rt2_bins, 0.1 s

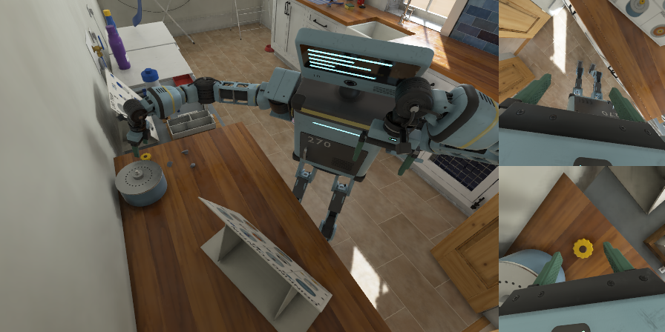R 393 -765 80, 7 -20 -98, -95 -32 -1, 78. L 320 147 345, 0 0 -100, 0 -100 0, 110. Base. Camera 918 54 868, -60 -31 -73, -45 89 -1

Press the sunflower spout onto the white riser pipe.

0 127 128 128 128 128 128 75 128 128 128 128 128 128 0 128 128 128
